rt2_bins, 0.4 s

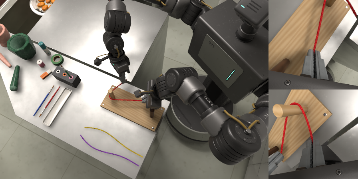R 514 -182 937, 12 35 -93, -5 -93 -36, 3. L 483 -49 927, 28 -29 -91, -58 -81 8, 3. Base. Camera 645 223 1792, -16 -36 -92, -84 53 -6

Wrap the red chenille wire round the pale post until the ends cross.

0 128 146 128 132 148 74 255 126 122 128 125 128 139 255 128 128 128
